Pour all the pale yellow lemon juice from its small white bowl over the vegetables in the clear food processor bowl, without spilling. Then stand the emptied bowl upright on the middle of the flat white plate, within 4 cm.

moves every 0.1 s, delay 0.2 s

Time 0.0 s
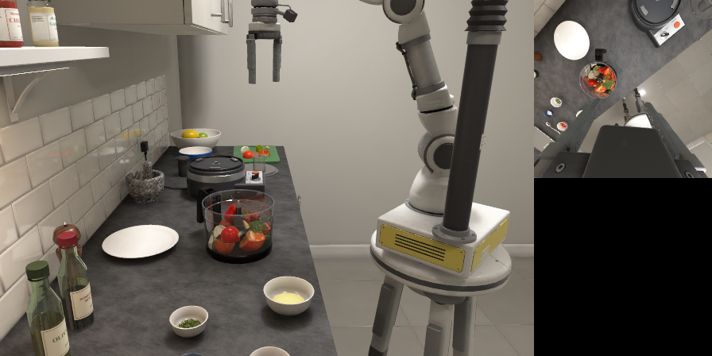C518 R498526534500600500569500572080e577479507

hold
R501505494501498500500
R503512484501495501500
R505520472502492501500
R506526463503490501500
R507530458504489501500
R508531455504488501500
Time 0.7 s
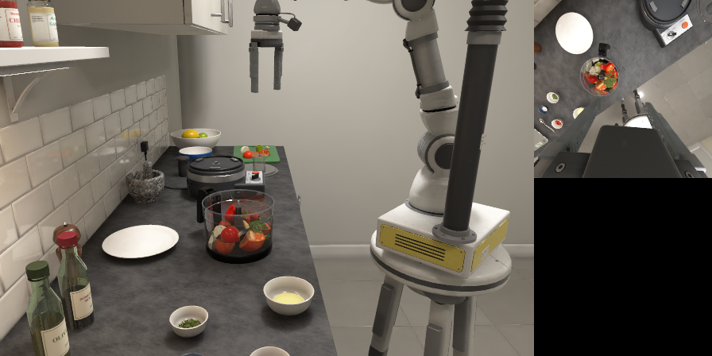C518 R499532526499600502563499578080e581477505

R508530454503488501500
R507530453503489501500
R507530454503490502500
R508530454503489502500
R508529454502489501500
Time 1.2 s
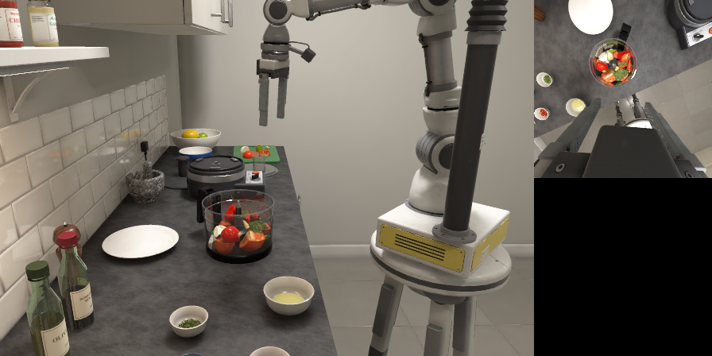C518 R503548502496600509546494589080e590475500

R508529453503490501460
R508530453503491501460
R508530454502490501466
R508530454502490501500
R508530453503490501500
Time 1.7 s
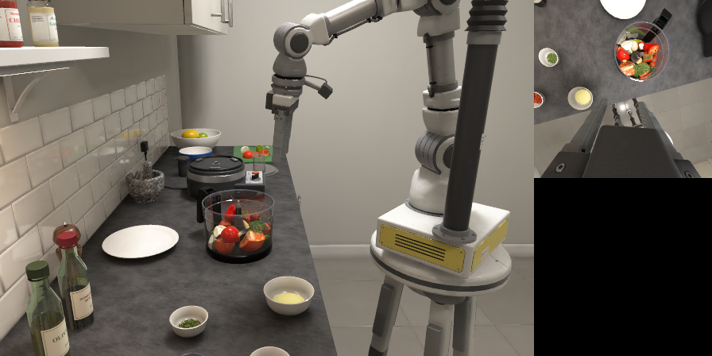C518 R507564478492599513529490595050e590475496

R508530454503490501500
R507531454502490501500
R507532455502490501500
R507532456503490501500
R507534455503490501500
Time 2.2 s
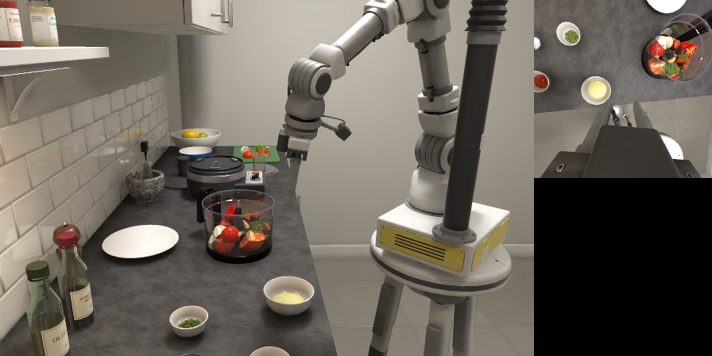C518 R511581453487598516511485598038e581478488

R506535456502490502500
R505537460502489502500
R504538464503489501500
R502535473503490501500
R500531484502491501500
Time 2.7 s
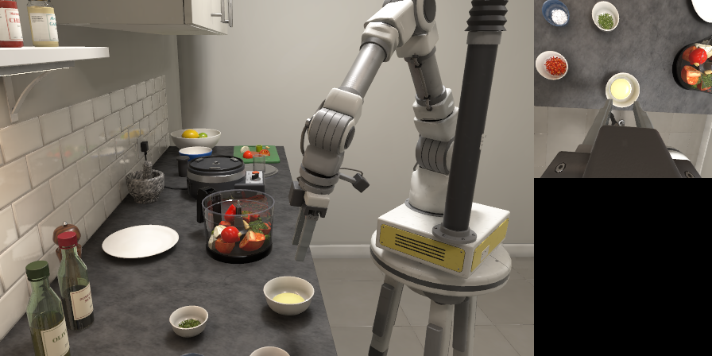C518 R514599431482597519493480598038e569486474

R499520493501494501500
R499509498
hold
hold
hold
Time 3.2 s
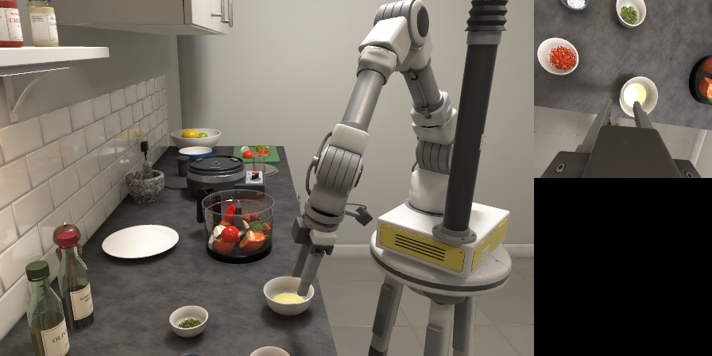C518 R514610424479596520483476596038e563493465

R500502501
R498512502e499504494
R497523504
R496529504
R496528504
R497522503
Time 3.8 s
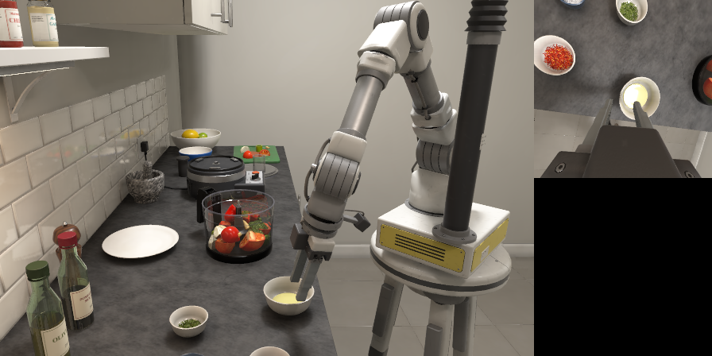C518 R513615425479596520483476596038e562495463

R498516502
R499508501
hold
hold
R500500500499500500462
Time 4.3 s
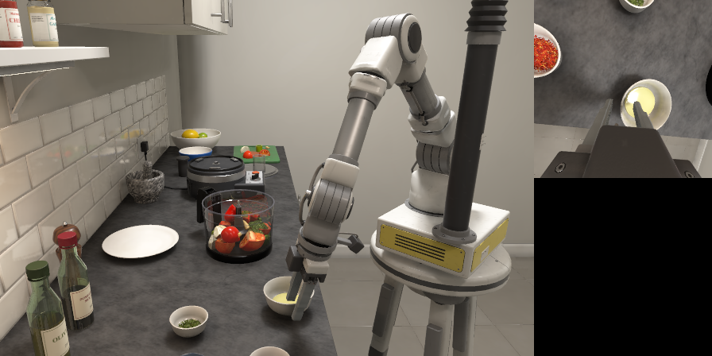C518 R512626427479596520483476596038e558500459

hold
hold
hold
hold
R500501500
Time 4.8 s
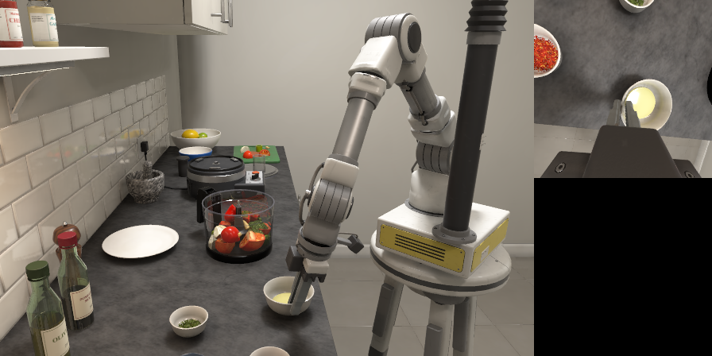C518 R512626427479596519483477596004e558499459

R500500500
R500494500
R499486500
R497475503
R495467506
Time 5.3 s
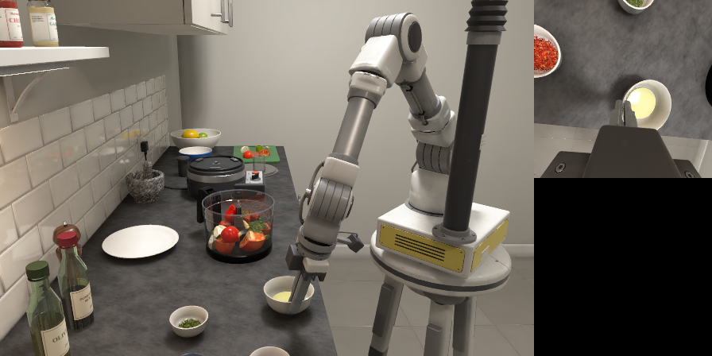C518 R512625427479596519483477596003e559499460

R491459512501501500500
R487455518
R481454524500501500500
R477457528500502500500
R474462532500502500500
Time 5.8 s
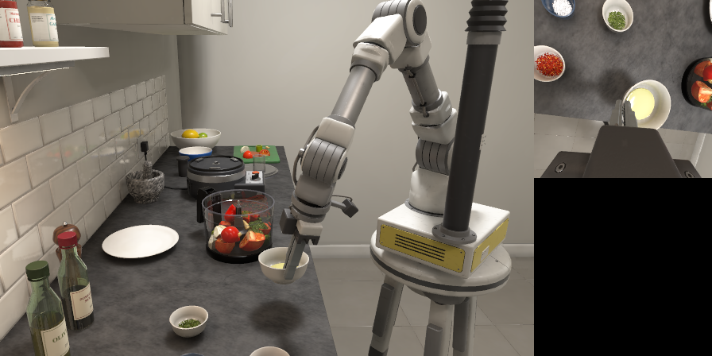C518 R508606432479596519483477596003e564490469

R472466535499501500500
R470471537495501499500
R469474538490502499500
R469480538486502498500
R470485538485501498500
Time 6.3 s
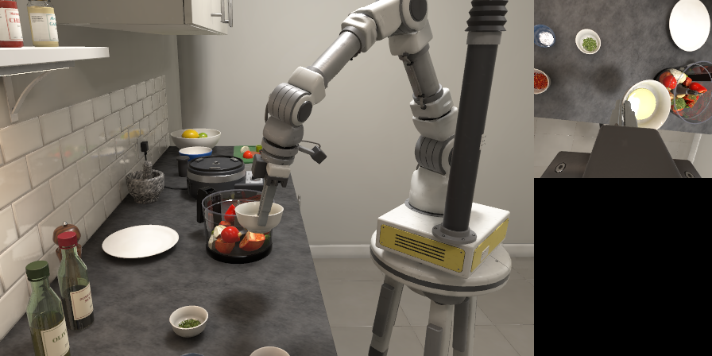C518 R494587449480597516486481597003e567484483

R471492535487500499500
R475497531491500499500
R481501523495500499500
R487503517
R493503509
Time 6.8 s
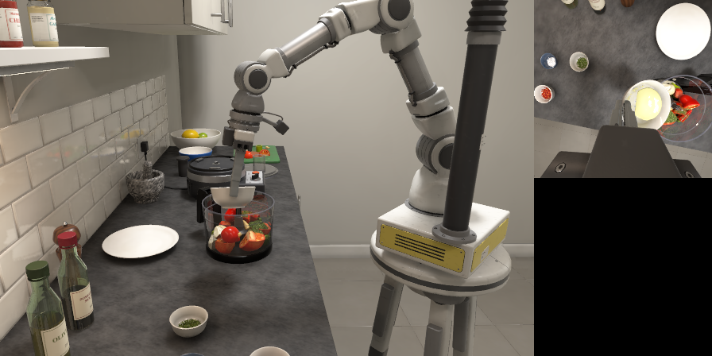C518 R479580468483598493487504599003e564484497

hold
hold
hold
hold
hold
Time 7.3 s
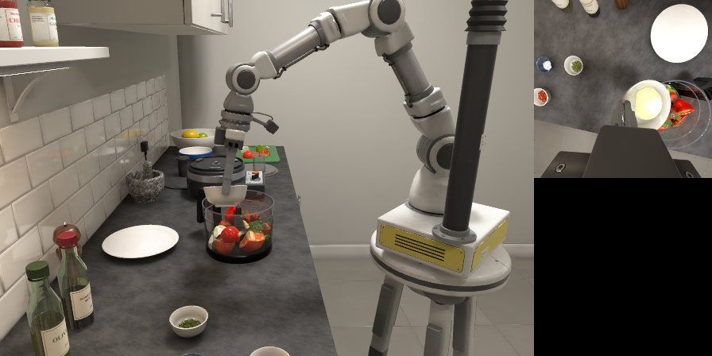C518 R476582472484598492487506599003e561486499

hold
hold
hold
hold
hold
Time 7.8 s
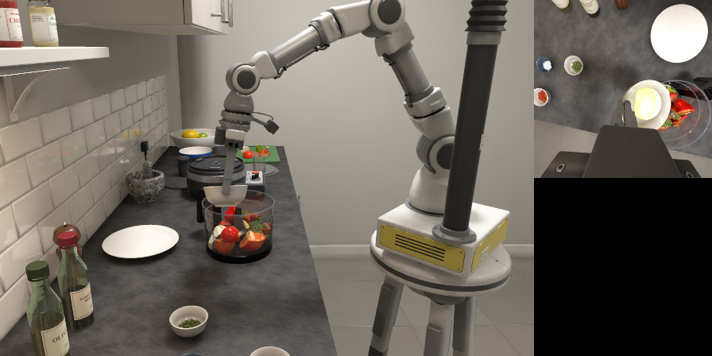C518 R476582472484598492487506599003e562485499

hold
hold
R500497503495500500500
R500495506489500499500
R499493511485500498500
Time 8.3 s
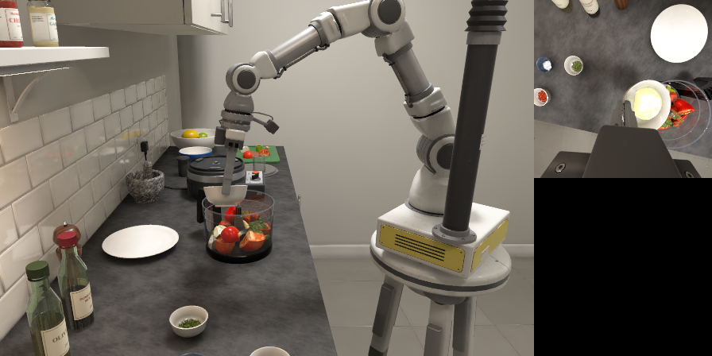C518 R476582472484598492487506599003e562485499

R498493513483500497500
R498493515482500497500
R498494517482500497500
R498495516482500497500
R498495514483499498500
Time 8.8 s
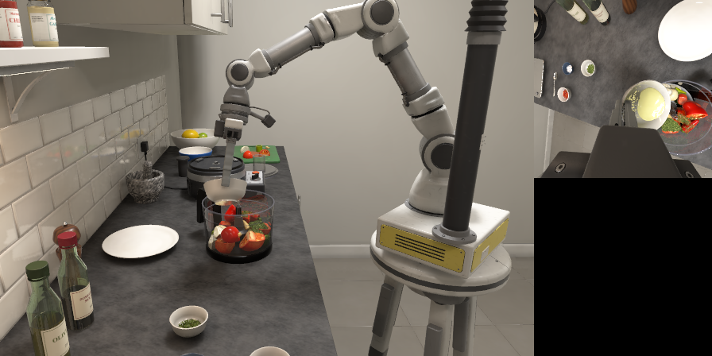C518 R475578477487593466488532594003e561486511

R498495512483499498500
R499494510483500498500
R499494510483500498500
R499494511484500498500
R499496511484500497500
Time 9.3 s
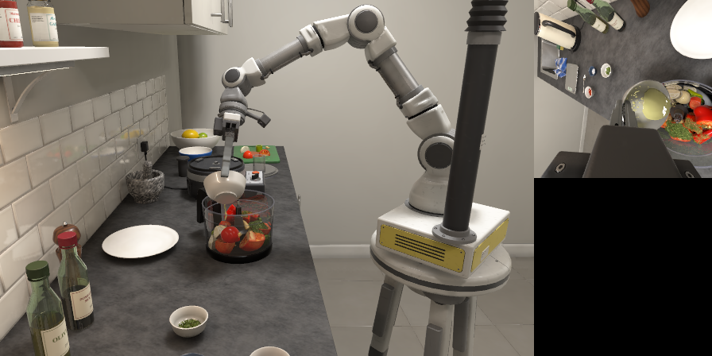C518 R474576484491578439489560579003e558492525

R498496511484500498500
R498496513483500498500
R499496513483500498500
R499496513483500498500
R498495513483500498500
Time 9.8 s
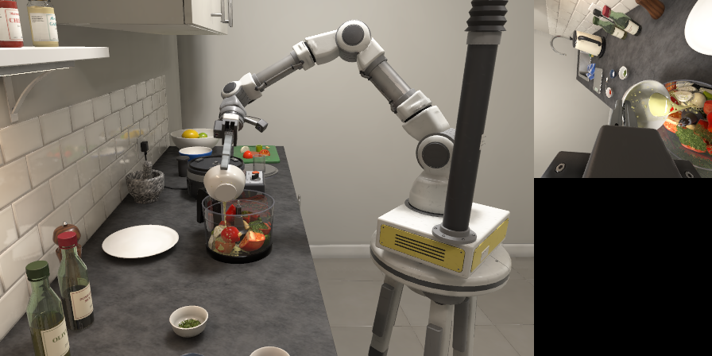C518 R473573490493557418492581557003e555501538

R498496514482500497500
R498497515482500497500
R498497515482500498500
R499498514483500498500
R499499511486500498500
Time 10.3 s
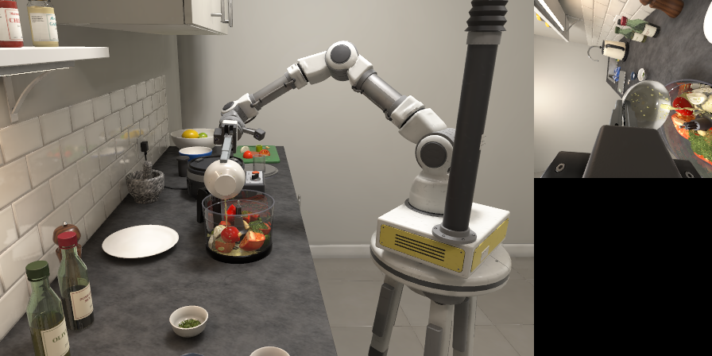C518 R472571498495529404496596529003e551514551

R499500509490500499500
R499500504494500500500
R500500501
hold
hold
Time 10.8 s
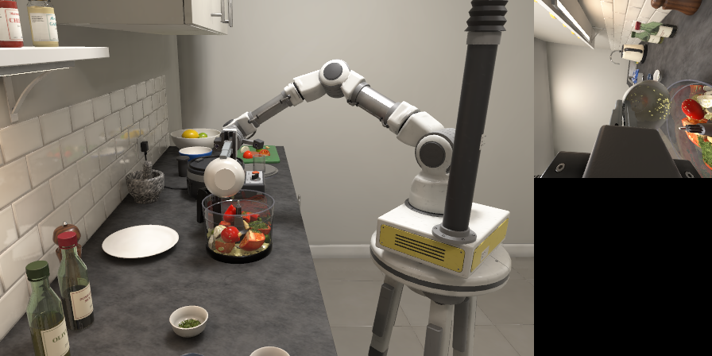C518 R472571503496507400498600507003e549525558

hold
hold
hold
hold
hold
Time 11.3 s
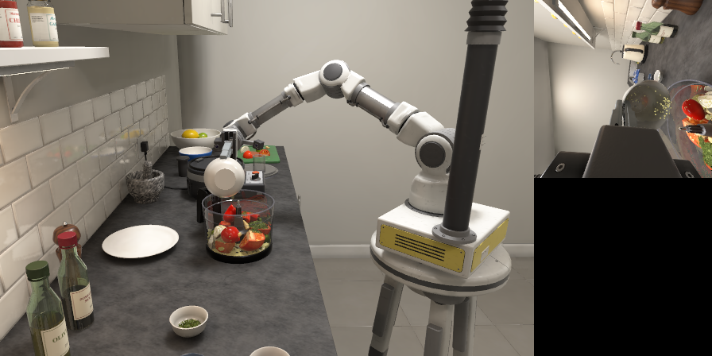C518 R472571503496507400498600507003e549525558

hold
hold
hold
hold
hold
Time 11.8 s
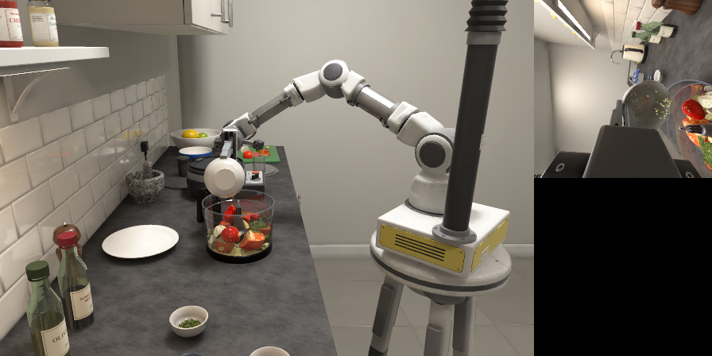C518 R472571503496507400498600507003e549525558

hold
hold
hold
hold
hold
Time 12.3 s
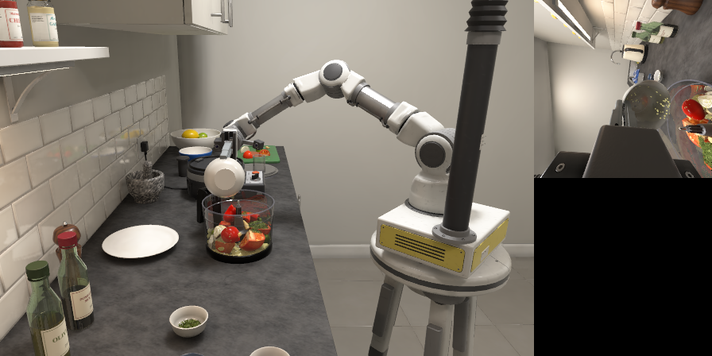C518 R472571503496507400498600507003e549525558

hold
hold
hold
hold
hold
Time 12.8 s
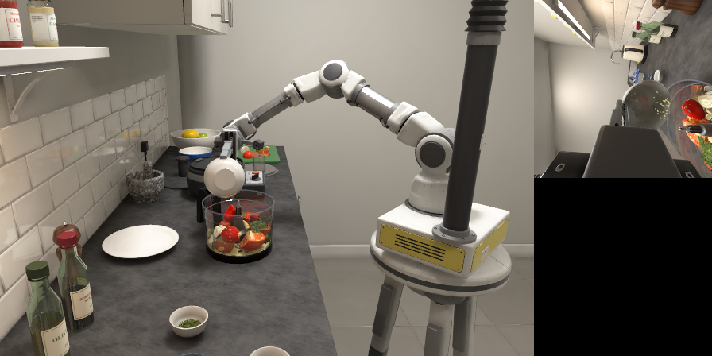C518 R472571503496507400498600507003e549525558

hold
hold
hold
hold
hold
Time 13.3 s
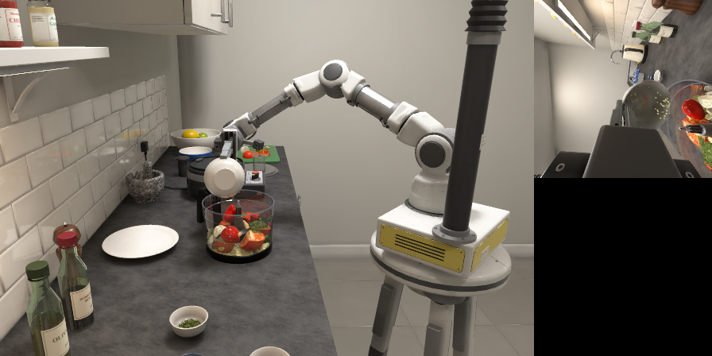C518 R472571503496507400498600507003e549525558

hold
hold
hold
hold
hold
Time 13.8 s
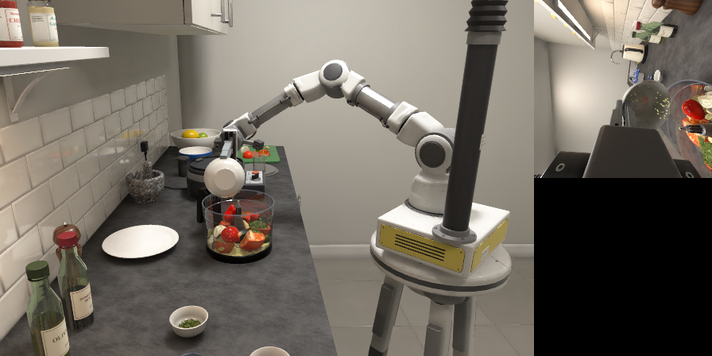C518 R472571503496507400498600507003e549525558

hold
hold
hold
hold
hold
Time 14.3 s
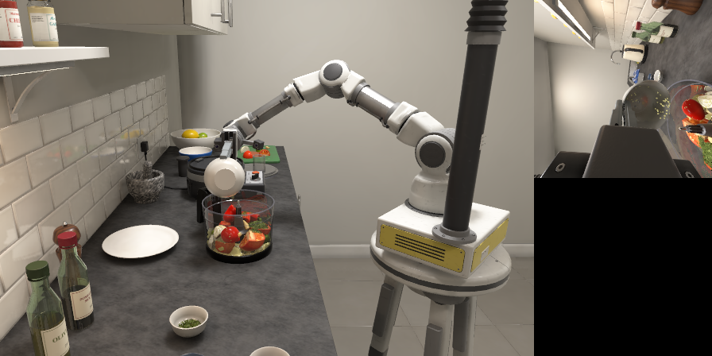C518 R472571503496507400498600507003e549525558

hold
hold
hold
hold
hold
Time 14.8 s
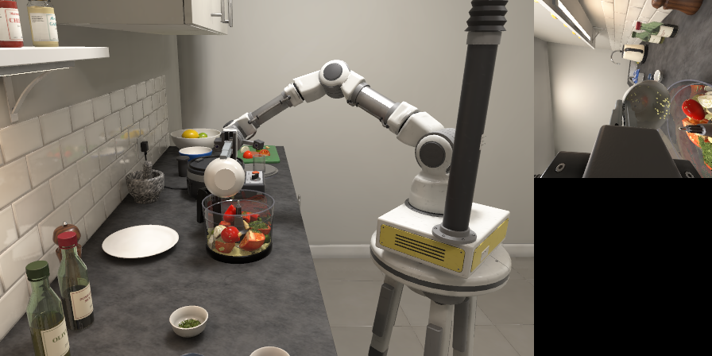C518 R472571503496507400498600507003e549525558

hold
hold
hold
hold
hold
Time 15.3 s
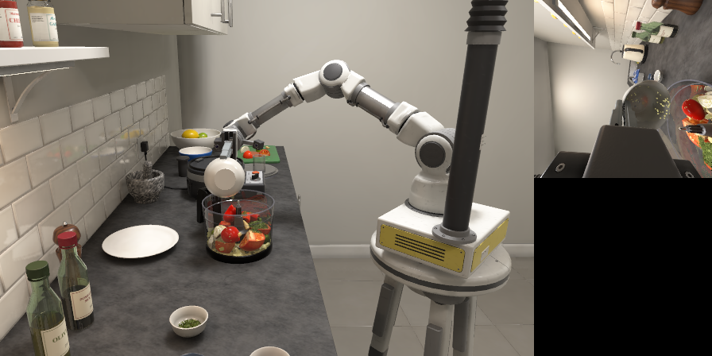C518 R472571503496507400498600507003e549525558

hold
hold
hold
hold
hold
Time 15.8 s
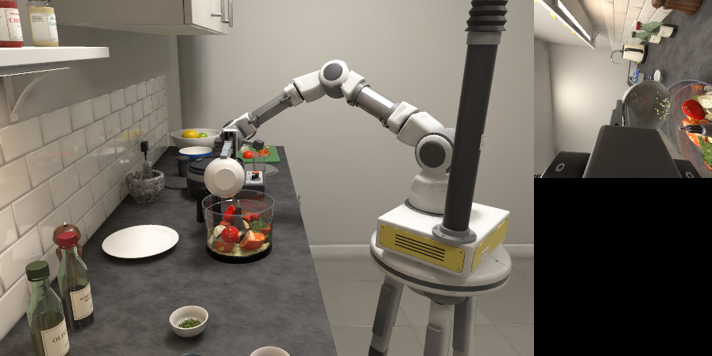C518 R472571503496507400498600507003e549525558

hold
hold
hold
hold
hold
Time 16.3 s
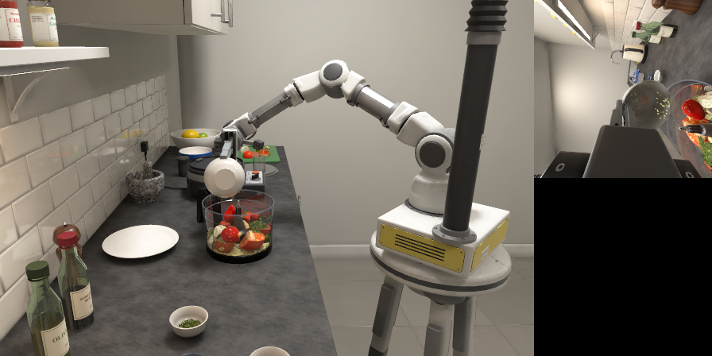C518 R472571503496507400498600507003e549525558

hold
hold
hold
hold
hold
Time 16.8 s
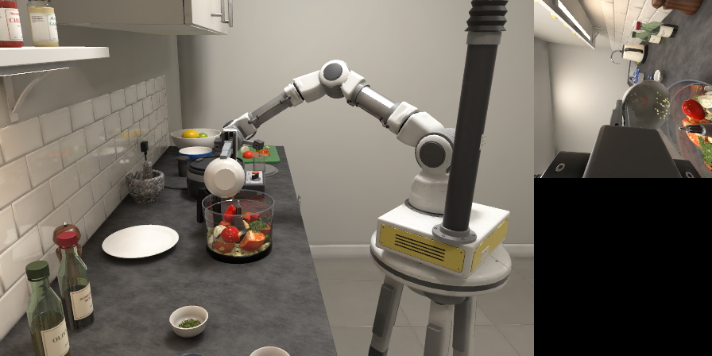C518 R472571503496507400498600507003e549525558

hold
hold
hold
hold
hold
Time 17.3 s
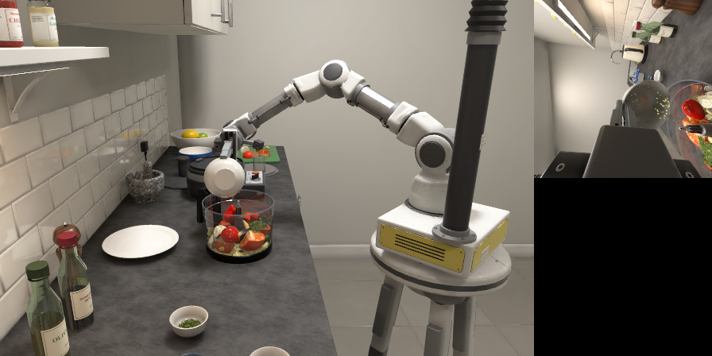C518 R472571503496507400498600507003e549525558

hold
R501499495505500500500
R501500490511500501500
R502500486516500502500
R502502485518499502500
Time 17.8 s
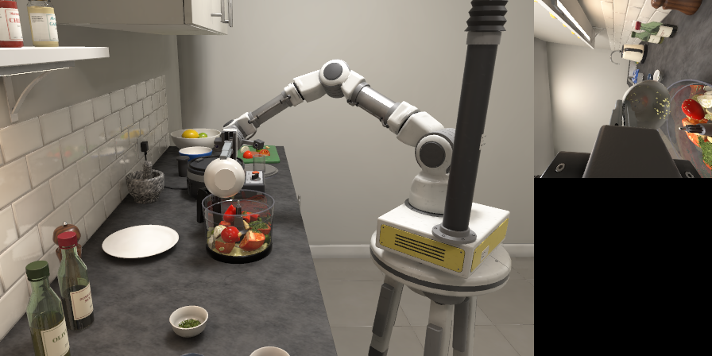C518 R472571503496510401498600510003e549524557

R502503484519499502500
R501504484519500502500
R501504484520500502500
R500504486520500502500
R494503487519500503500
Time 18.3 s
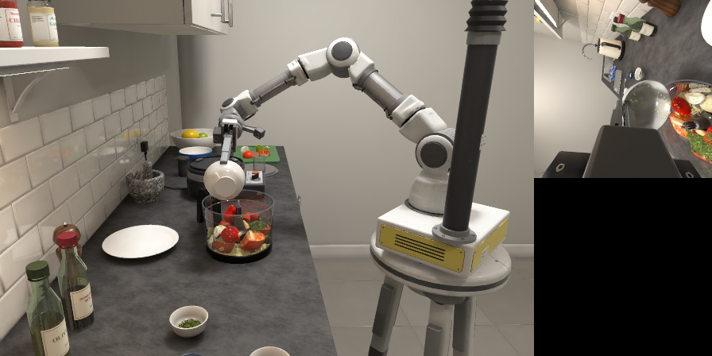C518 R473572494495540409494591541003e552509546

R487503489519500503500
R480504492519498503500
R475505493519497503500
R472507496519496503500
R470509498518495503500
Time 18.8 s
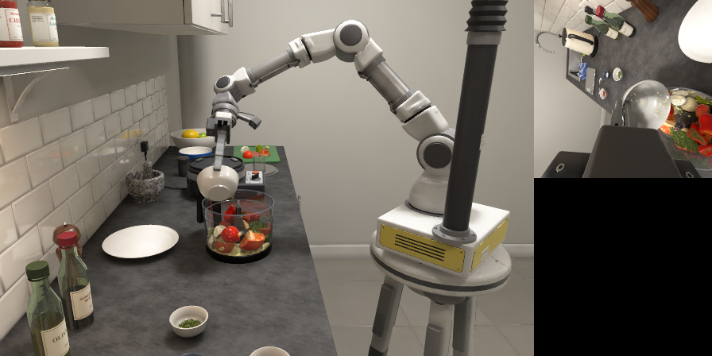C518 R468574488494570428490571570003e552499532

R469511499518494504500
R468513500517493505500
R468514501517492505500
R468516503517492505500
R470519505516491506500
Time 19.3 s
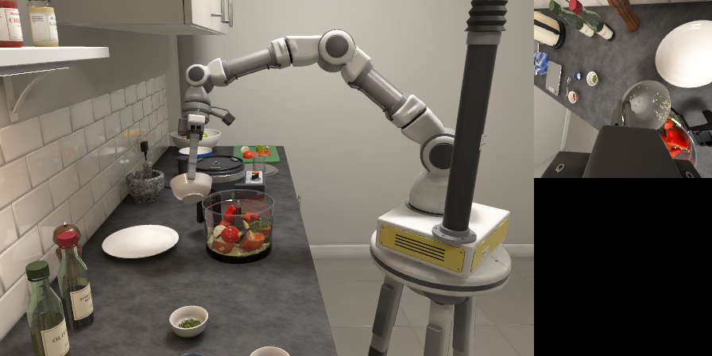C518 R452579487495589454478544587003e539507519

R471521508515490506500
R471524511515490507500
R471526512516490508500
R474527512516490508500
R476529512515491508500
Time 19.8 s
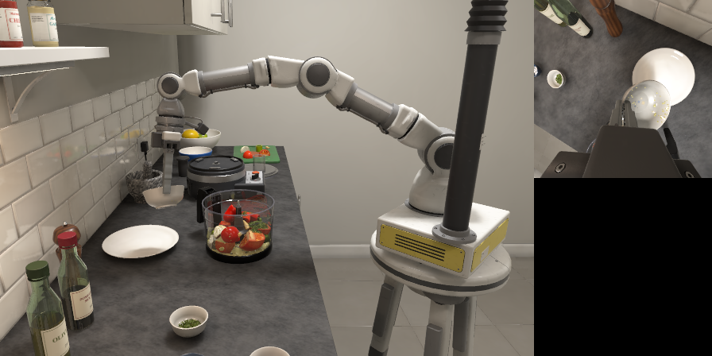C518 R436590490491598481460514591003e527522507

R478532511515491509500
R481533511514492510500
R485534509512493509500
R489533507509494507500
R494529504505496504500
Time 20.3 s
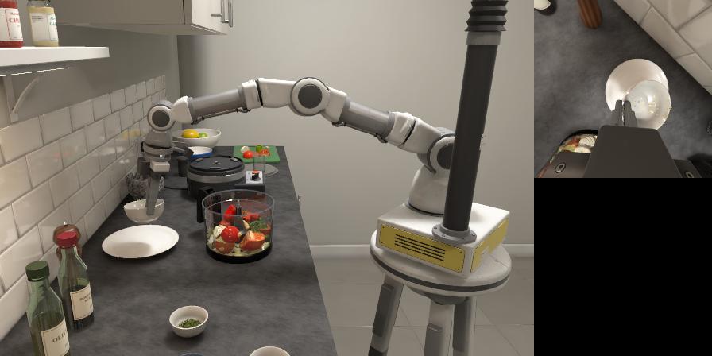C518 R424605496477597505446483582003e523531500

R499522502502498501500
R501513501
hold
hold
R500499500
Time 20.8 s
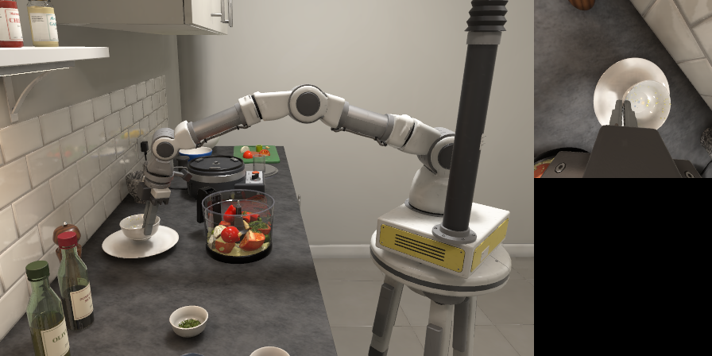C518 R421619498471595512442473577003e521535498

hold
hold
hold
hold
hold
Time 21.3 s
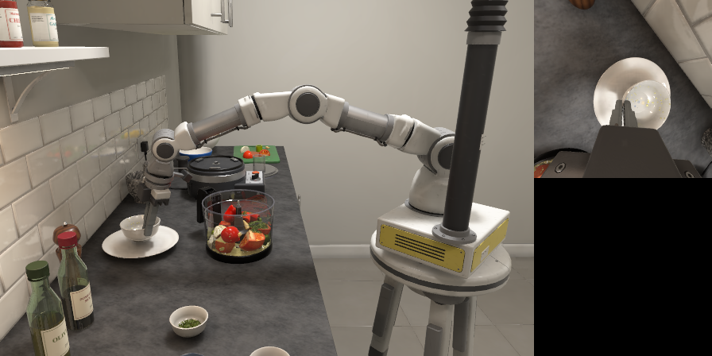C518 R421619498471595512442473577003e521535498

hold
hold
hold
hold
hold
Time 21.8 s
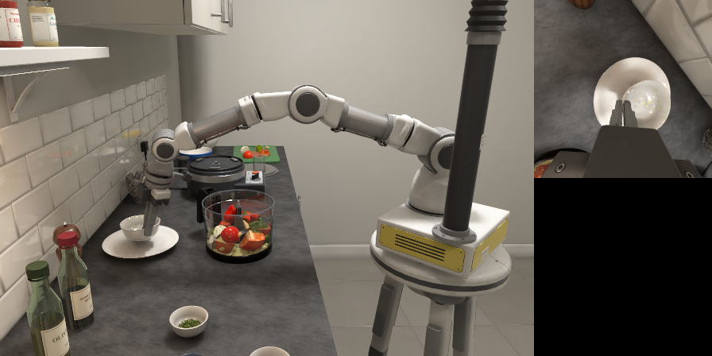C518 R421619498471595512442473577003e521535498

hold
hold
hold
hold
hold
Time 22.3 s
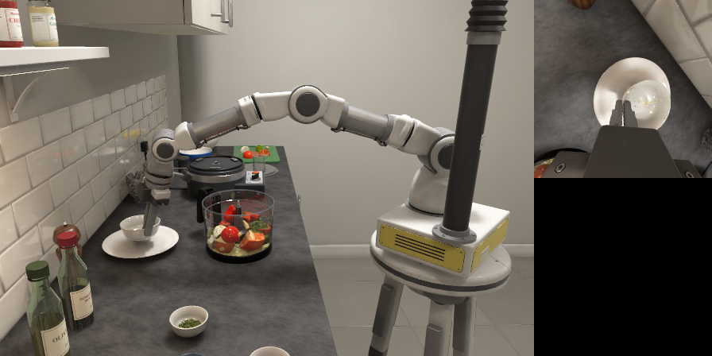C518 R421619498471595512442473577003e521535498

hold
hold
hold
hold
hold
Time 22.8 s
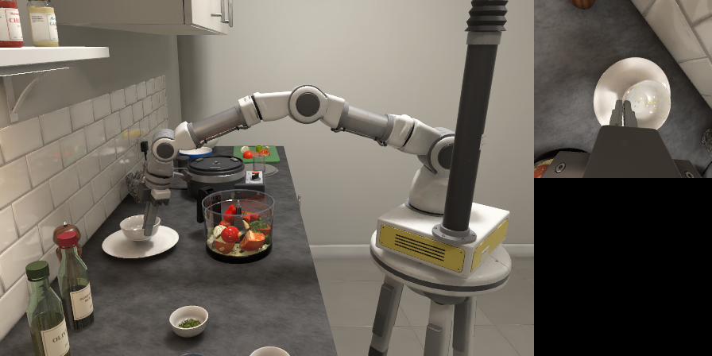C518 R421619498471595512442473577003e521535498

hold
hold
hold
hold
hold
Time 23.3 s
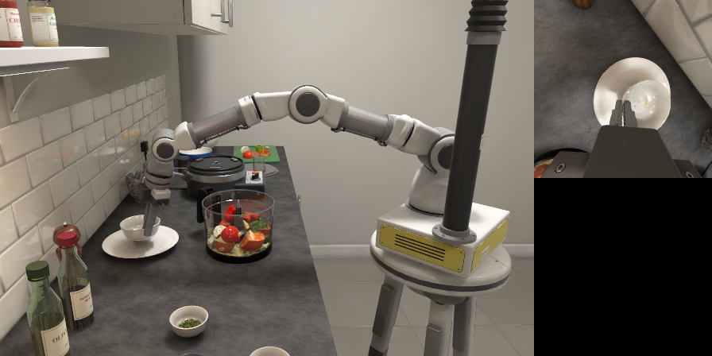C518 R421619498471595512442473577003e521535498

hold
hold
hold
hold
hold
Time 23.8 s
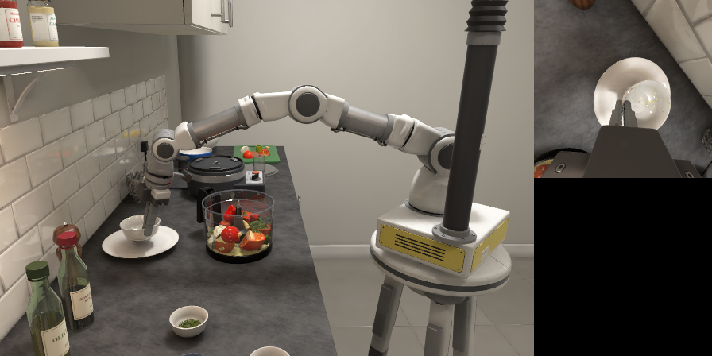C518 R421619498471595512442473577003e521535498

hold
hold
hold
hold
hold
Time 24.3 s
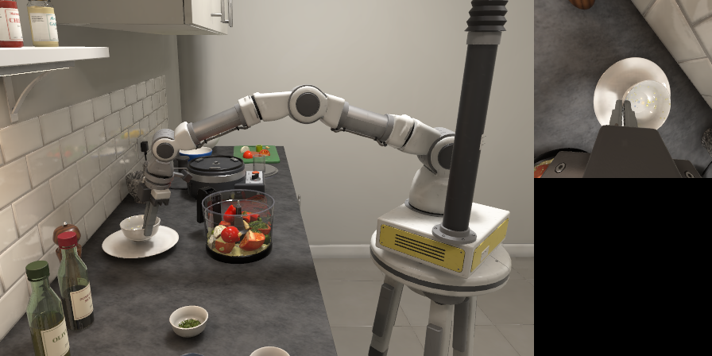C518 R421619498471595512442473577003e521535498

hold
hold
hold
hold
hold
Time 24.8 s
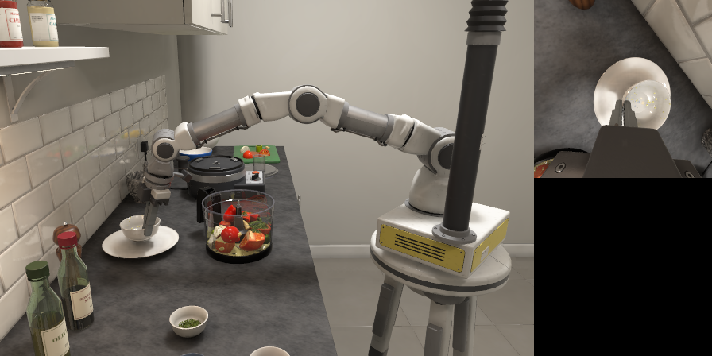C518 R421619498471595512442473577003e521535498

hold
hold
hold
R499504500501500501500
R499508500
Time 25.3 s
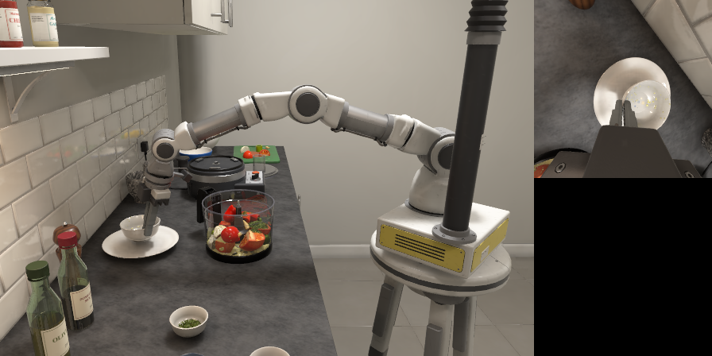C518 R421619498471595512442473577003e521535498

R499510500
R499509501
R499507500
R499505500
R500503500
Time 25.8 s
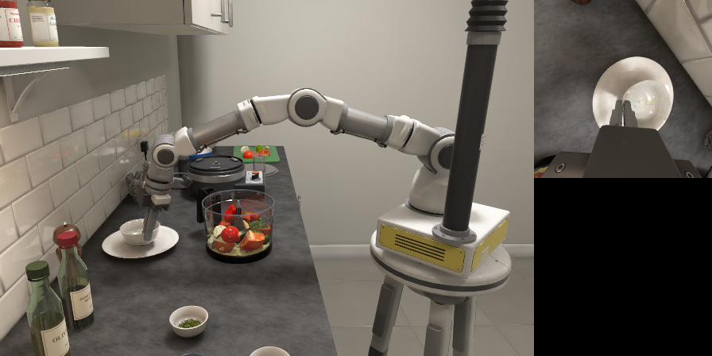C518 R421622498470595512442472577003e521537498

R500502500500500500530
hold
R500501500
hold
hold
